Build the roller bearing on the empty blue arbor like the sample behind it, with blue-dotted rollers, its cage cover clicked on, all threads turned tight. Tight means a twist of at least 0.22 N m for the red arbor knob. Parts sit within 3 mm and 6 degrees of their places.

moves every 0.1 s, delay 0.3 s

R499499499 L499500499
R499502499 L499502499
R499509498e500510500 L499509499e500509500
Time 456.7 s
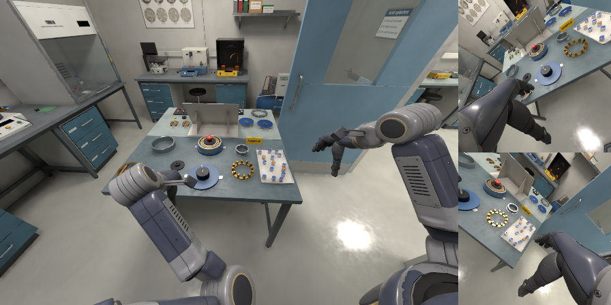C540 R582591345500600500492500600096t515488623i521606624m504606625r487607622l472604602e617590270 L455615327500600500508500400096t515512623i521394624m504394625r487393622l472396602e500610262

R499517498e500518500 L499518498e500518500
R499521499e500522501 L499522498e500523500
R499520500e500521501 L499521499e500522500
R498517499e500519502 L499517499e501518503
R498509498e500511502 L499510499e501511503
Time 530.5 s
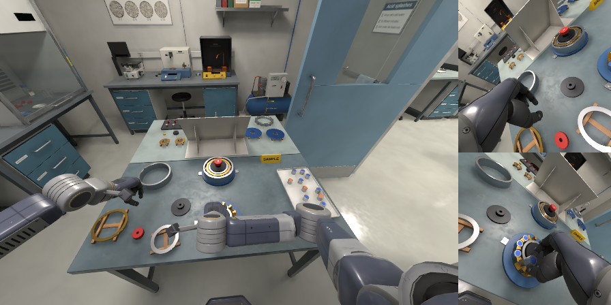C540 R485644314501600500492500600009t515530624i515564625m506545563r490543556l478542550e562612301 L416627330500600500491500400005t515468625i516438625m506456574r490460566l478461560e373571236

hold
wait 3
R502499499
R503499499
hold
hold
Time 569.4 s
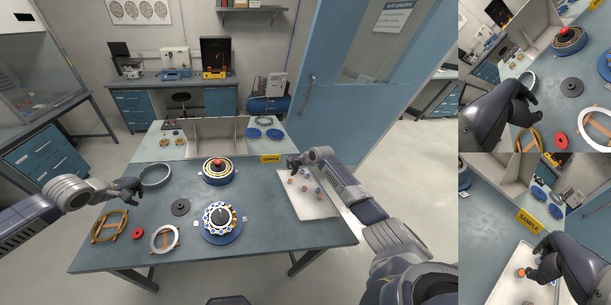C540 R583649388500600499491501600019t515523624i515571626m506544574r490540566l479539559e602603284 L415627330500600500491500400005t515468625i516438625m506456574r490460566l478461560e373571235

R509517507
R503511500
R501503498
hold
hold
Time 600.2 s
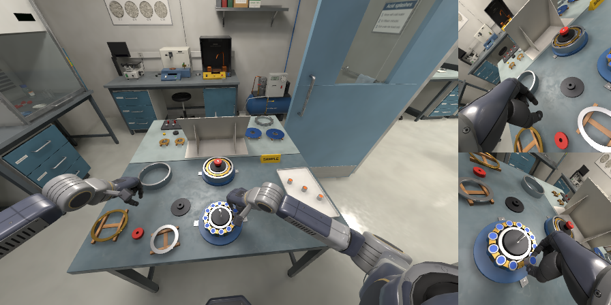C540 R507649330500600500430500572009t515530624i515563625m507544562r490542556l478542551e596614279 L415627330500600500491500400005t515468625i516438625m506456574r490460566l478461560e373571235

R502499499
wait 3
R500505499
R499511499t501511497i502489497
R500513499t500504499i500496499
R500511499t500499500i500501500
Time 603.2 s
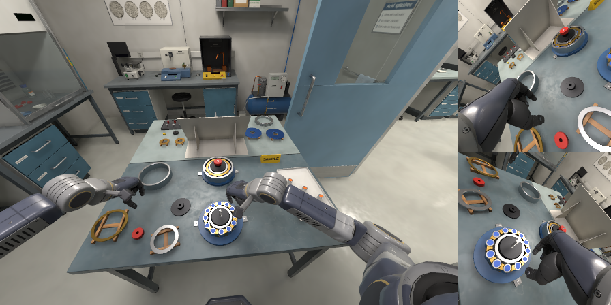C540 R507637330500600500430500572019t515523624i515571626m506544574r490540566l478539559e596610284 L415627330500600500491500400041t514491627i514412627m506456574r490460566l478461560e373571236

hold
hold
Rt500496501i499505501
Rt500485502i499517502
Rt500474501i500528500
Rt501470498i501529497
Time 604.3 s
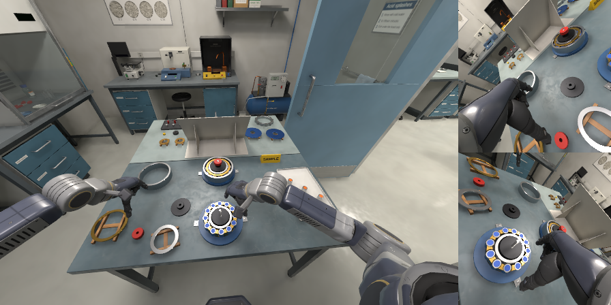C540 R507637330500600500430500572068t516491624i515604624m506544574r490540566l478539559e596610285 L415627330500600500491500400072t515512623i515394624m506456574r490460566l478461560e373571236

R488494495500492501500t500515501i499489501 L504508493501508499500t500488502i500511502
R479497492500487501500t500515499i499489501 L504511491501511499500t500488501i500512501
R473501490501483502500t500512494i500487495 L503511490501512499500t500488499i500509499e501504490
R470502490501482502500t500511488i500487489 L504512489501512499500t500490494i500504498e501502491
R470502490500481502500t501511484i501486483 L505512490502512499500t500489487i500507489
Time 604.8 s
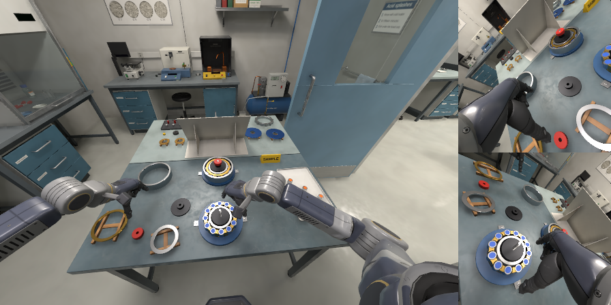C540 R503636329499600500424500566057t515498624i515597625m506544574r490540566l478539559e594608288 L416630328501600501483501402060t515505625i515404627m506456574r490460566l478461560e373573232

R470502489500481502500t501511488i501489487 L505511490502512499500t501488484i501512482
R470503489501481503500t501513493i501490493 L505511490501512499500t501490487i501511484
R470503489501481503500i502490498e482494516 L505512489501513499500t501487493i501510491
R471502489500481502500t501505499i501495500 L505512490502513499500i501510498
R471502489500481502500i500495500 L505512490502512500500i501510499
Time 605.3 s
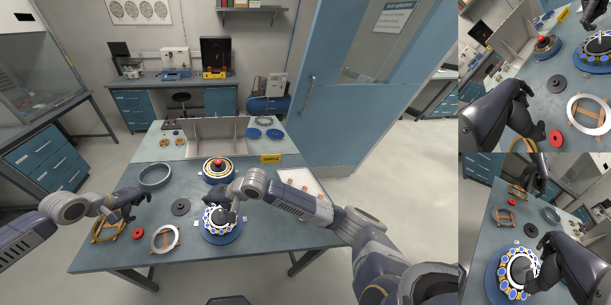C540 R486638323496600499406497535028t516517608i516577608m506544574r490540566l478539559e585606297 L418636323503600503461504408033t516487611i516420613m506456574r490460566l478461560e375576227

R470502490501481503500t500499500i500499500 L505512490501512500500t501494500i501505500
R470503489501481503500t499498499i500496498m500500499r500500499 L504511489501512499500t500501500i500501500
R470503489500482502500t500502500i500498500m500500501r500500501 L504511489501512499500t500500499i501504499m500500499r500500498l501499499
R471503489500481502500t500504500m500500501 L505512490501513499500t500500499i500502500m500500501r501500500l501500500
R471502490501481503500m500500501r500500501e468494510 L505512490501513499500t500497500m500500501r501500500e503510500
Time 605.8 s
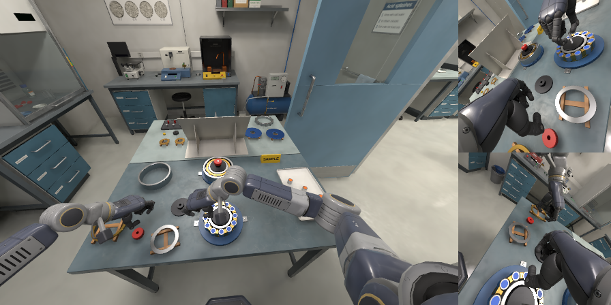C540 R471639318493600498400493503017t517524607i517568608m506544574r490540566l478539559e575603304 L421643318505600504442506419016t517475607i517432607m506456574r490460566l478461560e376581224

R471504490501481503500t500501500i500498500e466494508 L505512490502512499500t500497499i500503499m500500499r500499500l500500499e503508500
R472507490500483502500t500503499i501495498m500500498r500500498l500500499 L505511490502512499500t500498500i500499500m499500500r499500500l500499500e504510500
R480519492500487501500t500500499i500499499m500500499r499500500l501500500 L505511490501512500500t500497499i500503499m500500499l500500499
R489530495501492501500t501501500i500501500 L505512490501512500500t500500501i499498501m500500501r500500501l500500501
R497535497m500500501r500500501l500500501 L505515491501512499500i500499501
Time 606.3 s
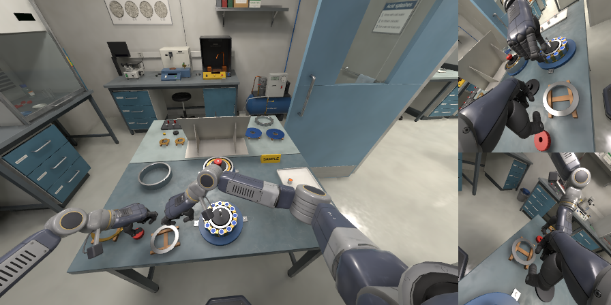C540 R452642312490599495407489464013t517526606i517566608m506544575r490540566l478539559e553600310 L423650313509599506424510436011t517472606i518435607m506456574r490460565l479461559e379589222

R501533499500500501500 L505518491501510499500
R502529499 L504519494501507500500
R501524499e497507495 L501518497
R501513499 L501511498
R501504499
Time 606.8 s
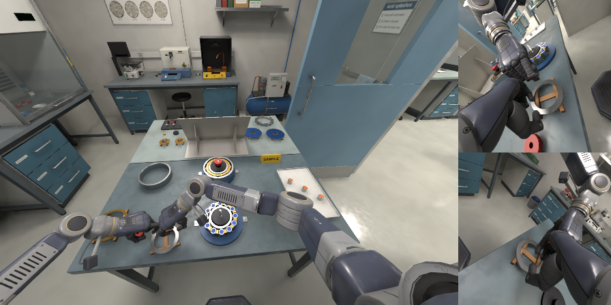C540 R448658311490599494412488455012t518528606i518566607m506544574r490540566l478539559e548607305 L425659308511599506412512454011t517472606i518434608m506456574r490460566l478461560e382595223

L501500499500500500500
hold
hold
hold
hold
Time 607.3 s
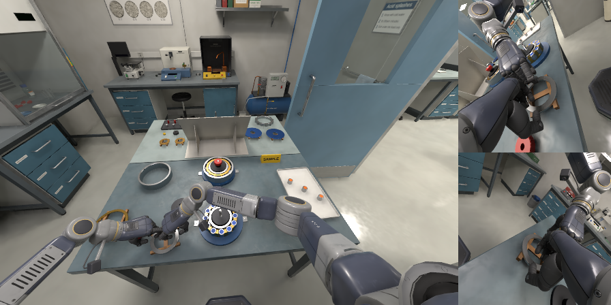C540 R448663311489599495411488455012t518528606i518566607m506544574r490540566l478539560e548608305 L425663308511599506411513455011t517472606i518434608m506456574r490460566l478461560e383597223

hold
L501498500
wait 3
R501505500 L500505499
R501511501t499504500i500496500 L500511499t500496500i500504500e501503504
R501512500t500505500 L500513499t500495500i500505500
R501510500i501495500 L501511500i500505500
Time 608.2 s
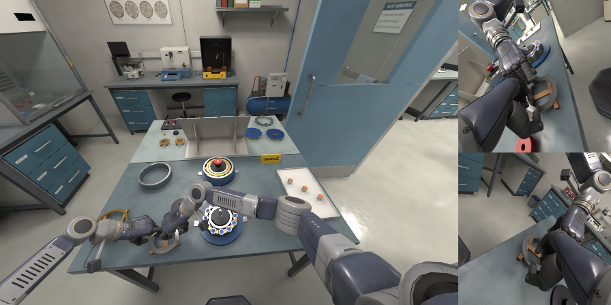C540 R448663311489599495411488455012t518528606i518566607m506544574r490540566l478539560e548608304 L425663308511599506411513455011t517472606i518434608m506456574r490460566l478461560e383597223

R501506499i500495500 L501506499i501505500
Ri501495500 Li501505500
R501499499t500501500i500501500 Lt500503500i500501499
Rt500499499i500498499 Lt501499498i501504497m500500499r500500499l500500499
Rt500503498i501494497m500500498r500500498l501500498 Lt501495497i501507495m500500497r500500497l501500497
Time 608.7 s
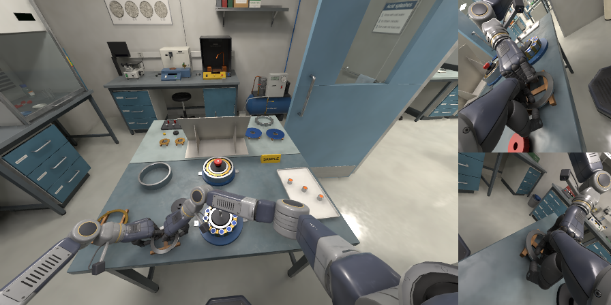C540 R448669311489599494411488455005t518533606i518561608m506544574r490540566l478539560e547610303 L425668308511599506411513455004t517467606i518439608m506457574r490460566l478461560e384599224

Rt501507496i502490495m500500497r500500497 Lt502491496i502509495
Rt501508496i502490495m500500497l501500497 Lt501493497m500500497r500500497
Rt501509496i502490495m500500497r500500497 Lt501492497i502510496m500500497r500500497l501500497
Rm500500497r500500497l500500498 Lm500500497
R502498499m500500497r500500497l500500498 L501498500m500500497r500500497
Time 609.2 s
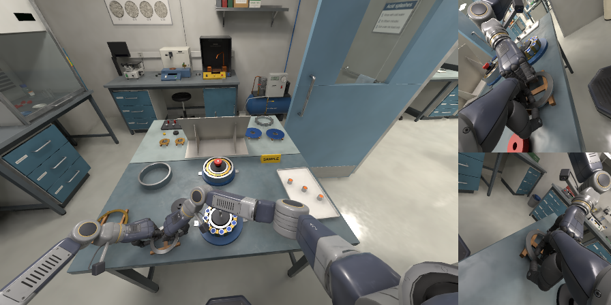C540 R448668311489599495411488455002t518534605i519559607m506544572r490540564l479539558e546610303 L425669308511599506411512455002t518466605i519441607m506456572r490460564l479461557e384599224

R501492499i501490495m500500497r500500497l500500498 L500492500i501510495m500500497r500500497l500500498
R501483499m500500497r500500497l501501498 L500483499m500500497l500500498
R502472499 L501472499m500500497r500499497l500500498
R504464500m500500497r500501497l500501498e507487510 L503464500i501509495m500500497l500499498e491481500
R512463503500498501500e511485511 L512462502499498500500i501510494
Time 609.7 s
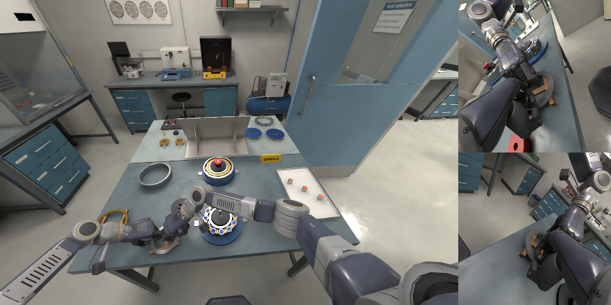C540 R448667311489599494411488455002t518535605i518559608m506544568r490540561l479540555e547609303 L425667308511599506411512455001t518466606i520442608m506456568r490460560l479461554e383598224

R523466508500496500500 L522466505499496500500m500499498r499499499
R533476512500495500500t500508496m500501498r499501499l500501499 L533475509500495500500t501494497i500508495r499499499l500499499
R540485515500493500500 L540484510500494500500t501493497i500509495
R543489516500493500500 L543488511500493500500t501492496i501510494r500499499
R543489516500493500500i502489495r500502499l500500499e524494501 L543489511501493500500r500498499l500499500e495493532
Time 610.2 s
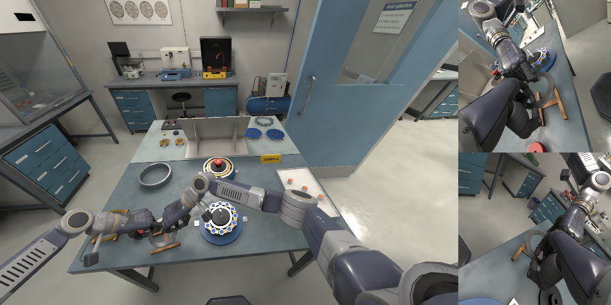C540 R454649314489599495413488452001t518535605i518559608m507544564r491541557l479541552e555603308 L432649310511599505413512452002t518466606i520442608m506456563r490459557l479460552e379589227

R542489516500493500500e522492502 L543489511501493500500e497493536
R542489516500493499500e520492501 L543489511500493500500
R542489516500493499500e518493500 L543489511500493500500
R542489516499493500500e517492500 L543489511501493500500
R542490516500493500500e516491500 L543489511501493500500
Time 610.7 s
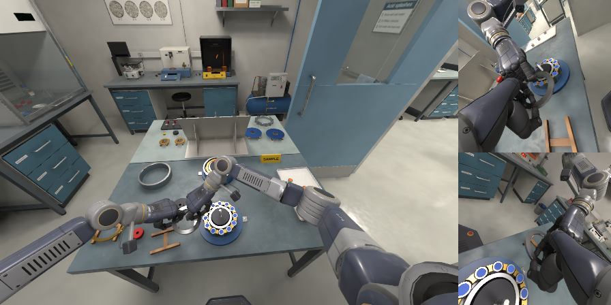C540 R474643322489599493419488442002t518535606i518559608m506545563r490543556l478542551e566601308 L452643316510599506419512443002t517466606i519442608m506455563r490457556l478458551e377586240

R541493515500494500500e514492499 L542493510501493500500
R533506511500495499500e509497498 L533506507500494500500e523527525
R522519507500496499500e503503497 L522519505500496500500
R511527503e498507497 L510527502
R503529501 L502529500
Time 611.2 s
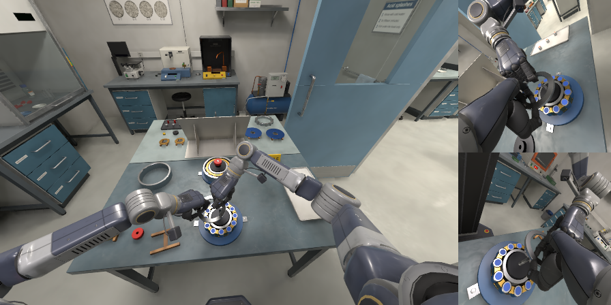C541 R496638331490599492427487433002t518535606i518559608m506545563r490543556l478542551e576598307 L475639322509599508427512433002t517466606i519442608m506455563r490457556l478458551e384592262

R500527499 L499527499
R500523498 L498523498
R500513499 L499514498
L499505499
hold
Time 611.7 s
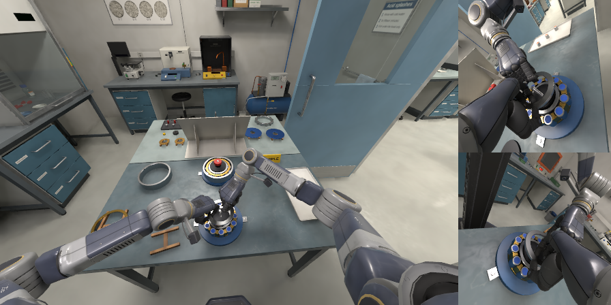C541 R502652333491599491429487431002t518535606i518559608m506545563r490543556l478542551e576601304 L482651324509599508429512431002t518466606i519442608m506455563r490457556l478458551e390603263

hold
R499502499499500499500 L498503499499500500500
R498504500498500499500 L497505499498500499500
R498507500498500499500 L497508499498500499500
R499509499 L498510499
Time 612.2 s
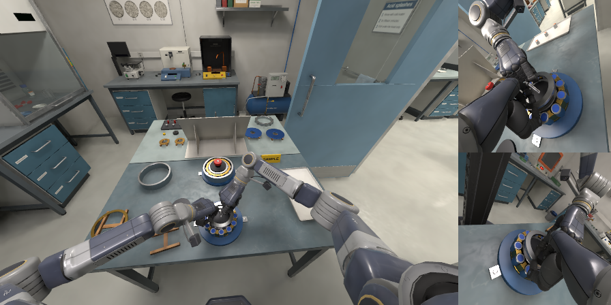C540 R502655333492599491429487431002t518535606i518559608m506545563r490543556l478542551e574603304 L481655324509599508429512430002t517466606i519442608m506455563r490457556l478458551e391604262

R500507499 L499507499
hold
hold
hold
R500499499t500504498i501494497 Lt501496498i500505497
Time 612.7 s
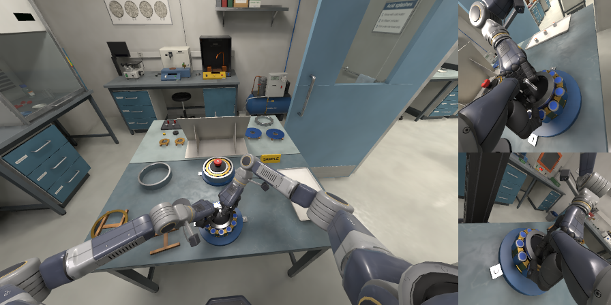C541 R501658333492599488429486431002t518535606i518559608m506545563r490543556l478542551e572603304 L481658324511599506429512430002t517466606i519442608m506455563r490457556l478458551e391605261

Rt500499500i500499500 Lt499500500i500501500
R500499499t500498500i500501500 Lt500502500i500499500
Rt500497500i500503499 Lt500503500i500498500
Rt500496499i500503499 Lt501504501i500497500
Rt500497500i500503500 Lt500503500i500497500
Ri500503500m500499505r500498504l500499504 Li500497500
R500497499m500498507r500499504l500499503 L500498499
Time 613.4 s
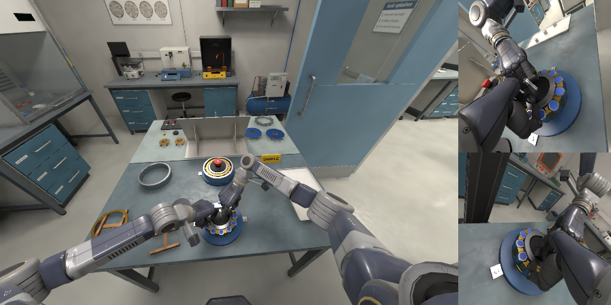C540 R502658333493599489429487431006t518532606i518561608m506545563r490543556l478542551e572603305 L481658324510599506429512430005t517468606i519440608m506455563r490457556l478458551e391605261

R500488499m500498508r500498507l501498506 L500488498
R500477499t499500501m500500506l500500503e504490505 L501476498m500501503r500502502l500501502
R500465498m500501505r500500504l500500503e506486507 L501466499m500501507r500503504
R500459498r500500502l500500502e506485507 L501460499i499499499m500501508r500502507l501502506
R501465499r500500502 L500465499m500500506r500500505l501501503
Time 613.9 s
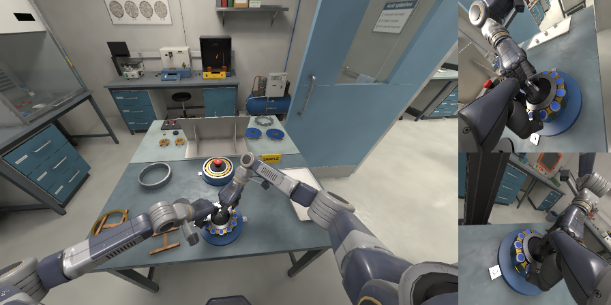C541 R501655333492599489429487431009t518530606i518565608m506542570r490541561l478540556e573603305 L480655324510599506429512430010t517470606i519436608m506455563r490457556l478458551e390604261

R501475499 L501475499m500500505r500500503
R500486499r500500502l501500501 L501486499r500500502l501501503
Lr500500502
Lr500500502
Rl500499501 Lr500500502l500500502
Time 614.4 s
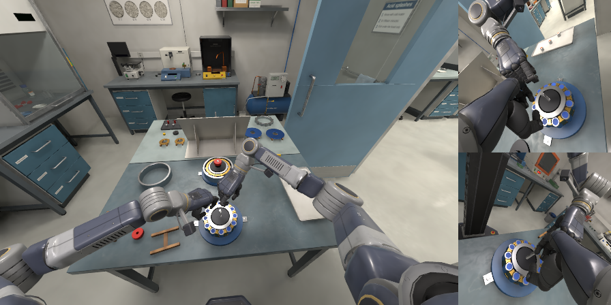C540 R501638334492599489429487431009t517530607i518565608m506544574r490541565l478540558e576596308 L481638324510599506429512430009t517470606i518435607m506457573r490459563l479460556e388597266

hold
Lr500501501
B501503500
B504511500
B509523500
B513536501
B517546501
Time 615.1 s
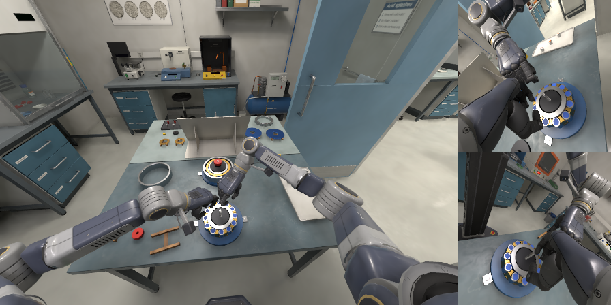C540 R501638333492599489429487431009t517530607i518565608m506544574r490541566l479539560e574596308 L480638324510599506429511430009t517470606i518435607m506457574r490460566l479461560e386596267

B519553501
B521557500
B521558500
B521557501
B520553501
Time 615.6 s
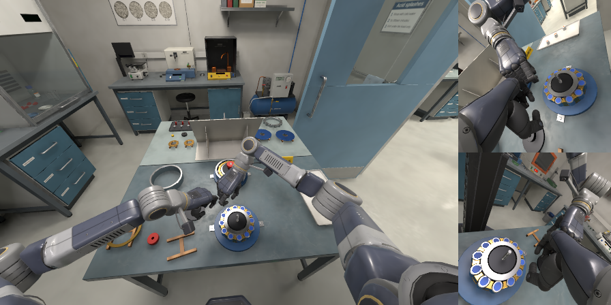C540 R501638334492599489429487431009t517530607i518565608m506544574r490541566l479539560e575596308 L480638324510599506429511430009t517470606i518435607m506457574r490460566l479461560e387596266

B518547501
B514538500
B510528500
B506516500
hold
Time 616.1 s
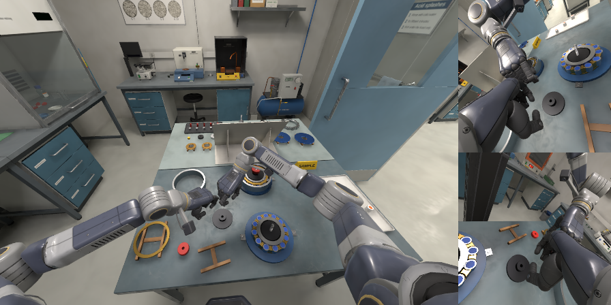C541 R502638333493599489429487431009t517530607i518565608m506544574r490541566l479539560e577596307 L481638324511599506429512430009t517470606i518435607m506457574r490460566l479461560e389596266

hold
hold
hold
hold
hold
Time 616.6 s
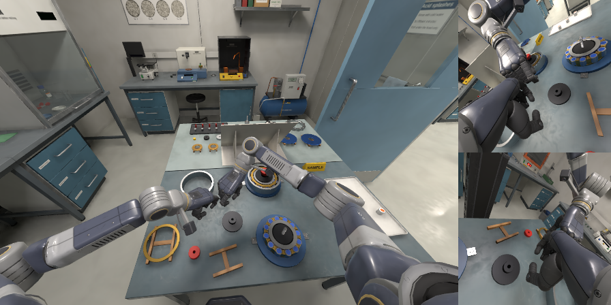C541 R502638333493599489429487431009t517530607i518565608m506544574r490541566l479539560e577596307 L481638323510599506429511430009t517470606i518435607m506457574r490460566l479461560e388597266

hold
hold
hold
R491503495500502500500t500498500i499501500 L492502495500502500500t500502500i499499500
R479507490501505499500 L480506492500504501500
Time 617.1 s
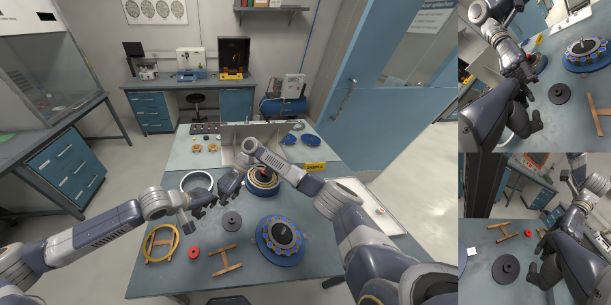C541 R501638333493599489429487431009t517530607i518565608m506544574r490541566l479539560e576596308 L481638324510599506429511430009t517470606i518435607m506457574r490460566l479461560e388596266

R467511485502507499500 L468509488500506501500i500499500
R460513483502509499500 L461511485500508501500
R457515481502510499500e484509499 L458513484500509501500
R456515480502511499500e483507500 L457513483500509501500
R456515481502511499500e480507500 L457513483500509502500
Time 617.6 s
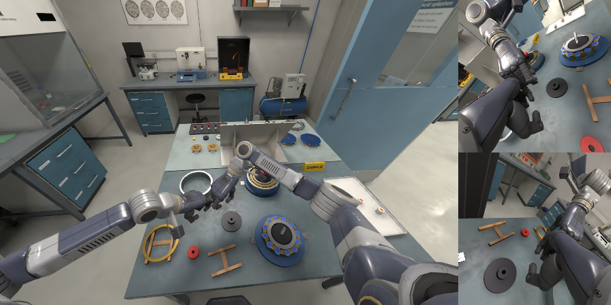C541 R491642329493599491423489437012t517528607i517566608m507544574r490541566l479539560e571600307 L470641320510599505424511435012t517472606i517434607m506457574r490460566l479461560e380591254

R455515481502511499500e477507500 L458513483500510502500i500499501
R455516480502511499500m499501501e475506500 L458513483499510502500
R455516480502510499500m499501502e473505500 L459513483499510502500
R458518483502510499500e472504499 L460513483499510502500i500497500
R464521486502509499500e473503498 L462513482500510502500
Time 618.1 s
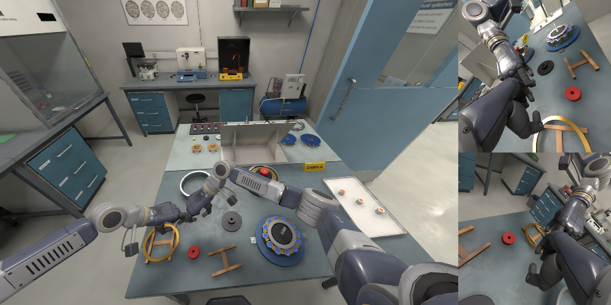C540 R469650320494600495413492451011t517528607i517566608m507543573r490541566l479539560e563603307 L448648312508600504416509447011t517472606i518435607m506457574r490460566l479461560e376585237

R478522492501506499500 L465514483500510502500
R491520498501504499500 L470517485499510502500i500497501
R499512500m501500500 L481520491i500499500
L492518496500503501500i500501500
L498511498
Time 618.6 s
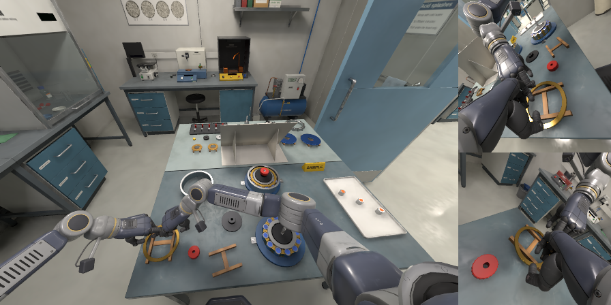C540 R449661312495600498406494466012t517528607i517566608m506544575r490541566l479539560e549607306 L423657303506600503407507463012t517472606i517433608m506457574r490460566l479461560e379588223

hold
hold
hold
R501505500 L501505500
R501511500t500505500i500496500 L501511500499499501500t500496501i500504500
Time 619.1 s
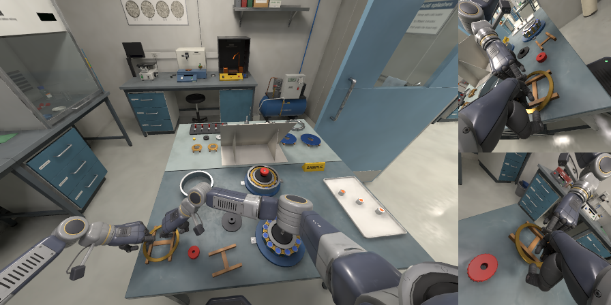C540 R448663312495600499406495466012t517528607i517566608m507544575r490541566l479539560e549607305 L419663302505600502406506467012t517472606i518434608m506457574r490460566l479461560e380590223

R501512499499500500500i500495500 L501512499i500505500
R501510499i501495500 L501510499t500496500i500505500
R501506499i501495500 Lt500497500i500505500
Rt500501500i501495500 Li500505500
Rt500501500i500495500 L500501499t500498500i500505500
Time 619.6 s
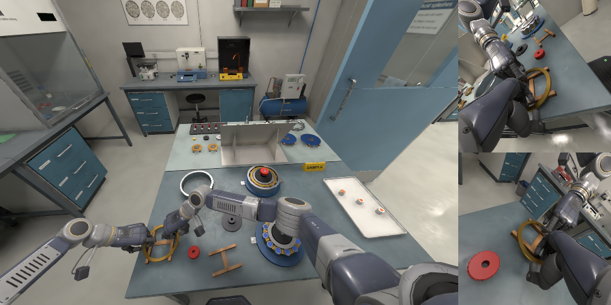C540 R448668312495600498406495466006t517532607i518562608m507544575r490541566l479539560e548609304 L419668302504600501406505466007t517469607i518437608m506457574r490460566l479461560e380592224

Rt500503500i500495500 Lt500498500i500505500
Rt500503500i500500499 Lt500497500i500500501
Rt500504500 Lt500497500i500499500
Rt501502498i501496498m500500499r500500499l500500499 L499501499t500497500i500499500
Rt501504496i501492496m500500497r500500497l501500498 Lt500500499i500502499
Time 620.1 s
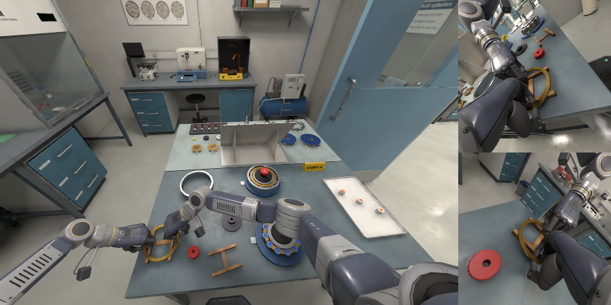C540 R448669312495600498406495466001t517535607i518557608m507544575r490541566l479539560e547609304 L419668302505600501406505466001t517465607i518442608m506457574r490460566l479461560e380593224

Rt501507495i502489495l501500497 Lt501497497i501506498m500500498r500499498l500500498
Rm500500497r500500497 Lt501494496i501509496m500500497r500500497
R501499500t501508496m500500497r500500497l501501497 Lt501493496i502509496m500500497l501500497
R501498500m500500497r500500497 L499499499i502509496m500500497r500500497l501499497
R501491499m500500497r500500497l501501498 L499493499m500500497r500500497e497494501
